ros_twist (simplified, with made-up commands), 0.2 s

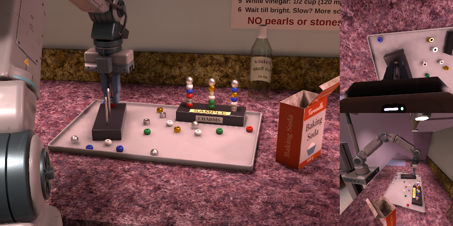R 672 23 58, -1 0 -100, -9 -100 0, 14. Base. Camera -440 -298 494, 91 14 -39, 15 -99 -1

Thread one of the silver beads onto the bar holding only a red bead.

twist: {linear: {x: 0.000, y: 0.001, z: -0.005}, angular: {x: 0.02, y: -0.01, z: 0.00}}
gripper: {position: 0.029}
cmd_vel: {linear: {x: 0.000, y: 0.000}, angular: {z: 0.00}}
